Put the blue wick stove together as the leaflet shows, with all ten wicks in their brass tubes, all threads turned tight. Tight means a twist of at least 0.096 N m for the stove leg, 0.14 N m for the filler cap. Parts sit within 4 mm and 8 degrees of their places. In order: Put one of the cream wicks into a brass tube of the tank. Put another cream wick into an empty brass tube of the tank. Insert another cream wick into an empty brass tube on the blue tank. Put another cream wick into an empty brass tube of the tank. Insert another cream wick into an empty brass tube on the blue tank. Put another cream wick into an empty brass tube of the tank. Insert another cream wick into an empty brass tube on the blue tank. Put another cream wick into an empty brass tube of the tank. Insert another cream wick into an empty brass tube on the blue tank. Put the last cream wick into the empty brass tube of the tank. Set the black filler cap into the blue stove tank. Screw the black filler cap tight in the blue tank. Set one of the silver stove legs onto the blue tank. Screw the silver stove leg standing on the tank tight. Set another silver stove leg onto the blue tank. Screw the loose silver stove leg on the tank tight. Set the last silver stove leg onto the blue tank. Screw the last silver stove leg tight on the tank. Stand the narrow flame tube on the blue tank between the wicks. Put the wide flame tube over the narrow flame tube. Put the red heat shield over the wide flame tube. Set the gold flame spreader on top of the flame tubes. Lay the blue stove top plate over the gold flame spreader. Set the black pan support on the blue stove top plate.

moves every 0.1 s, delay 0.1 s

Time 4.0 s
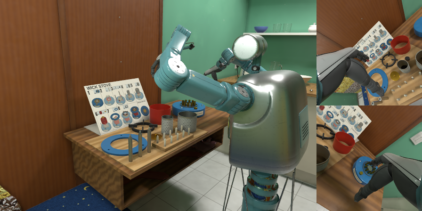C516 R583570606500600500426500567096t515488623i521606624m504606625e656540635 L508543528500600500574500433096t515512623i521394624m504394625e511528448

hold
B500497499
B499490498
B498480496
B497470493
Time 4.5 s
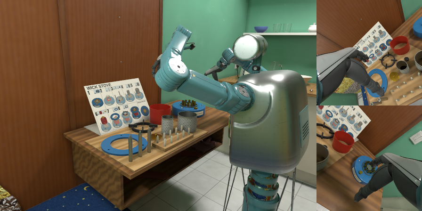C516 R585570608500600500426500567096t515488623i521606624m504606625e657540637 L510543530500600500574500433096t515512623i521394624m504394625e512528449

B496461491
B496454490
B495447488
B494441487
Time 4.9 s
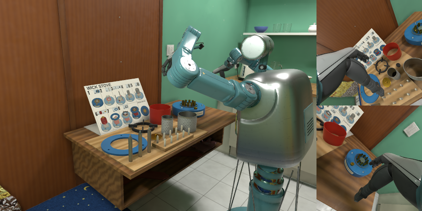C516 R602569622500600500428500570096t515488623i521606624m504606625e673540647 L524543546500600500572500431096t515512623i521394624m504394625e523528463

B494437486
B494435485
B493434484
B493434485
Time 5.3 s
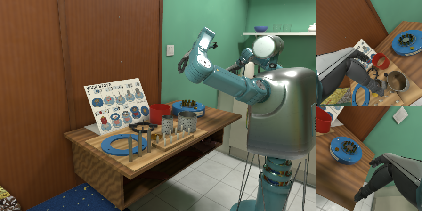C516 R628570642500600500431500573096t515488623i521606624m504606625e700540664 L547543570500600500569500428096t515512623i521394624m504394625e542528487

B494435486
B494438486
B494443487
B495449488
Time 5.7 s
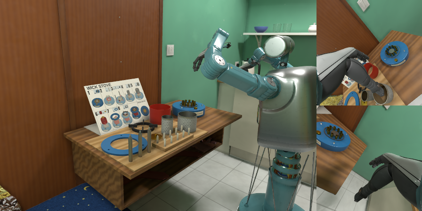C516 R656570662500600500435500576096t515488623i521606624m504606625e729540680 L572543593500600500566500425096t515512623i521394624m504394625e563528510

B496456490
B497465492
B498474494
B498483496
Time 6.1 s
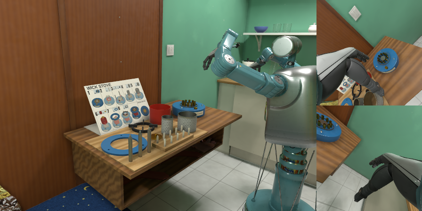C516 R674570674500600500437500578096t515488623i521606624m504606625e749540690 L588543607500600500563500423096t515512623i521394624m504394625e578528526

B499492498
hold
hold
hold
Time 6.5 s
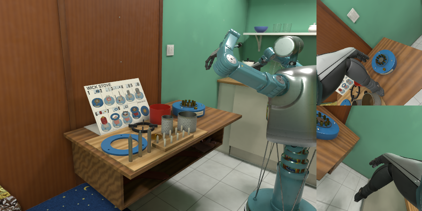C516 R677570675500600500437500578096t515488623i521606624m504606625e754540693 L591543609500600500563500422096t515512623i521394624m504394625e582528530

hold
hold
Li499500500m500504500
Li498500500m500524497
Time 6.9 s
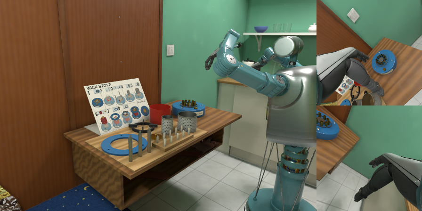C516 R677570675500600500437500578096t515488623i521606624m504606625e754540693 L591543609500600500563500422096t515512623i521394624m504394625e582528529

Li496500500m501550480
Li495500500m502554456
Lm501533457
Lm501512474
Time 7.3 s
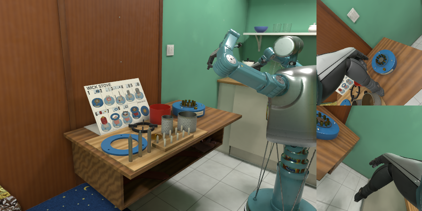C516 R677570675500600500437500578096t515488623i521606624m504606625e754540693 L591543609500600500563500422074t515512623i516395624m505451593e582528530

hold
Lm501501495
Lt500499501i500503501
R505500504500501500500 L497503495t500493501i500508501m500500497
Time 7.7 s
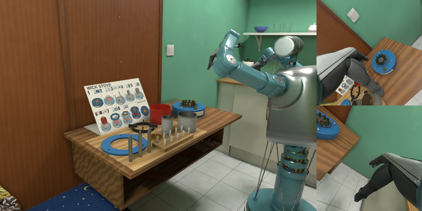C516 R677570675500600500437500578096t515488623i521606624m504606625e754540693 L591543609500600500563500422071t515512623i515396624m506456576e582528530

R512500509500502500500 L492506489t500489502i500513501
R521500515500504500500 L486511480t500487501
R529500521500506500500 L481515473500499500500t500490500
R533500524500507500500 L477520466i500506499
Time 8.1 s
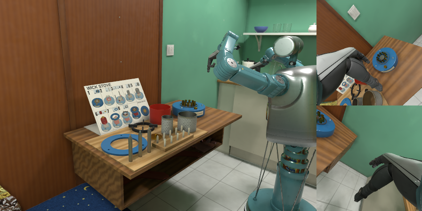C516 R684570680500600500441500580096t515488623i521606624m504606625e760541692 L587546603500600500563500422051t515499626i515410626m506456574e582532525

R535500525500507500500 L475523463t500495498i500510499
R535500526500507499500 L473524461t500491500i500510500
R536500526500507499500 L473524461t500488500i500512500
R536500526500508500500 L473525462t500488500i500512500
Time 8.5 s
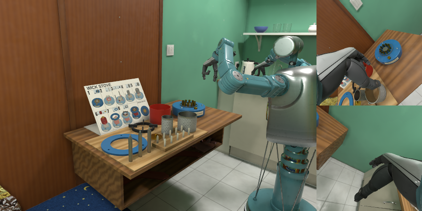C516 R699570691500600500449500586096t515488623i521606624m504606625e777546687 L576556587500600500564500423038t515491624i515421625m506456574e585545509

R535500526500508500500 L474526462t500490500i500512500
R535500526500507500500 L474526462500499500500t500491500i500505500
R535500526501507499500e516504489 L473527463t500491500i500504500e522525475
R536500526501507499500e523506481 L474528463t500499500i500504499e521524479
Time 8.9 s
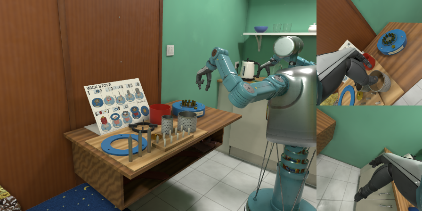C516 R714570702500600499459500591096t515488623i521606624m504606625e790550679 L564567571500600501564500423019t515478624i516432626m506456574e594556494

R535501526500507500500 L475529464t501486497i502519495m500500498e523521480
R536500526500508501500 L476529464t500498500i500501500m500501500e522517483
R536501526500508500500 L476532465499499500500t500491498i500505498m500501500e520516486
R534500526501507499500 L476535468t499502501i498491502m500500501e518515489
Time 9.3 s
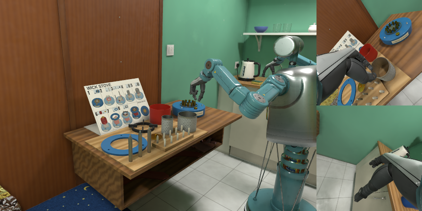C516 R729570713499600499469500595096t515488623i521606624m504606625e799552671 L554580555500600501564500423007t516470624i516441624m506457574e603566486

R534500525501507499500 L478537470
R531500522500506500500 L484539475i499494502
R527500520500506500500 L489541483500499501500
R519500515 L494538492e511508495
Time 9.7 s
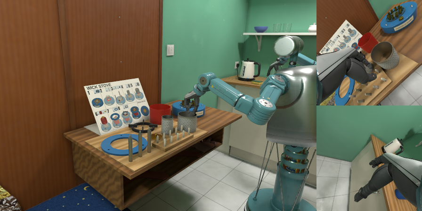C516 R743570723500600499478501598096t515488623i521606624m504606625e804554666 L546596544501600500565500424011t515471624i515435625m506456574e610571481

R513500509501503500500 L498532497e507508498
R506500505 L499523499e504505499
R502500502 L500515500e503502499
L500508500e501502500
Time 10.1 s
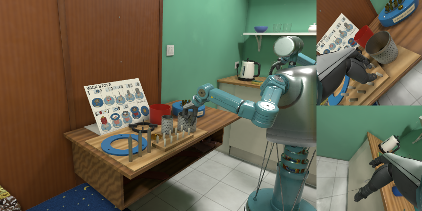C516 R748570727500600500482500598096t515488623i521606624m504606625e805554664 L544608542500600500565500424011t515472624i515435626m506456574e614574480

hold
L500500500
hold
hold
hold
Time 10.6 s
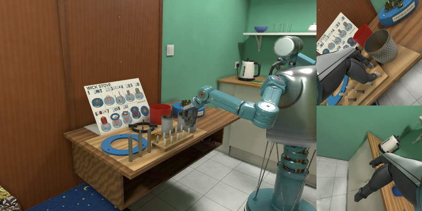C516 R748570727500600500482500598096t515488623i521606624m504606625e805555664 L545609542500600500565500424011t515472624i515435626m506456574e614574480

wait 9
L500505501
L499511501
L499514500
L500515500t500497500i500504500
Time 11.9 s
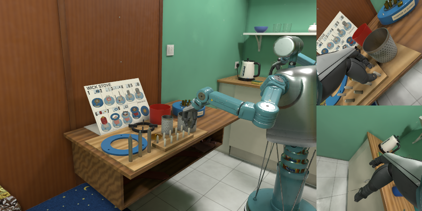C516 R748570727500600500482500598096t515488623i521606624m504606625e805555664 L544612543500600500565500424011t515472624i515435626m506456574e614574480

L500512500t500495500i500506500
L500509500t500495500i501506500
Lt500496500i501506500
Lt500496500i501506500
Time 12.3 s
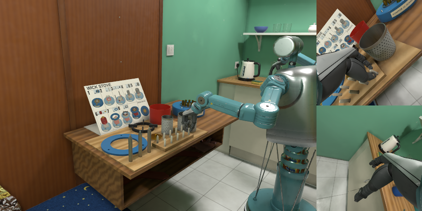C516 R748570727500600500482500598096t515488623i521606624m504606625e805555664 L544617543500600500565500424004t515467624i516441626m506457574e615574479

Lt500496500i501506500
Lt500499500i500503499
Lt500498499i500503498m500500498
Lm500500497
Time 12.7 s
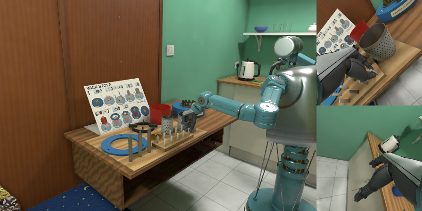C516 R748570727500600500482500598096t515488623i521606624m504606625e805555664 L544617543500600500565500424001t515466625i516444626m506456574e615574479

hold
Lm500500498
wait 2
L500491500
L500481500e498499501
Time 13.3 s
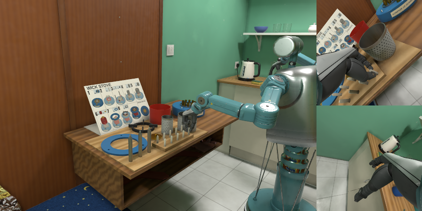C516 R748570727500600500482500598096t515488623i521606624m504606625e805555664 L544617543500600500565500424001t515466624i516444625m506456571e615574479

L500469501e496499502
L500461502e491494504
R500500500 L501455509e486490506
L502453518e481488509
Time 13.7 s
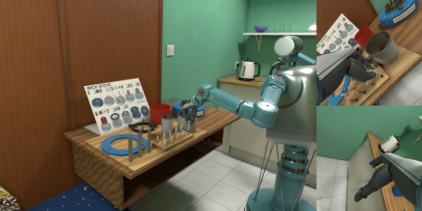C516 R748570727500600500482500598096t515488623i521606624m504606625e805554664 L544605543500600500565500424001t515466624i516444625m506456571e613573480

L503456530
L503463539
L504470546
L504476550
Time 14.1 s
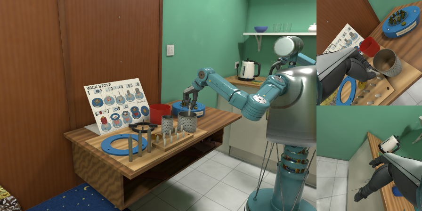C516 R748570727500600500482500598096t515488623i521606624m504606625e805554664 L545587555500600500565500424001t515466624i516444625m506456571e603566486

L504481553
L505484554
L505488555501501500500
L505491556
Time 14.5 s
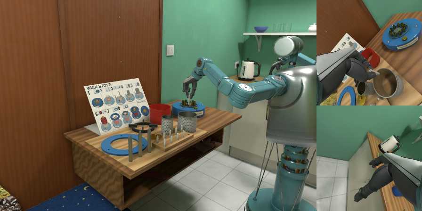C516 R748570727500600500482500598096t515488623i521606624m504606625e805554664 L547578577500600500565500424001t515466624i516444625m506456571e591556497

L505493556
L504494556e483478541
L505496556501500501500e486478541
L505498555
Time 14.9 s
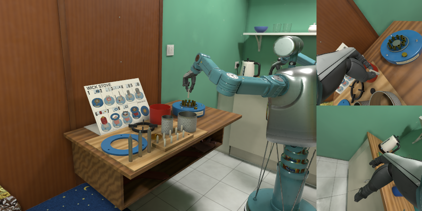C516 R748570727500600500482500598096t515488623i521606624m504606625e805554664 L549575601500600500565500424001t515466624i516444625m506456571e582547514

L505501555
L504503556
L505504556
L505506556
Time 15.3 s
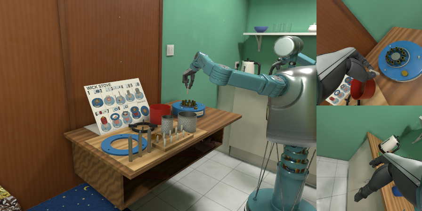C516 R748570727500600500482500598096t515488623i521606624m504606625e805554664 L551574625500600500565500424001t515466624i516444625m506456571e578540534

L505509555e503495552
L505512554e507496551
L504517551
L504521545501501501500
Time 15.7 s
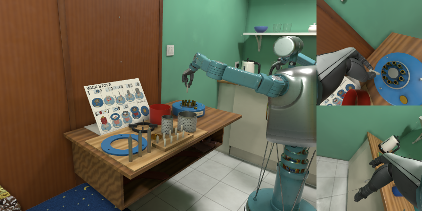C516 R748570727500600500482500598096t515488623i521606624m504606625e805554664 L554578648500600500565500424001t515466624i516444625m506456571e579537557

L502525532
L501526519501500501500
L500522508
L500515502
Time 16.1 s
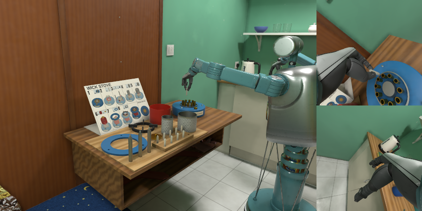C516 R748570727500600500482500598096t515488623i521606624m504606625e805554664 L555588663499600501564501423001t515466624i516444625m506456571e582542571

L500507500
L499502499
hold
L500500500
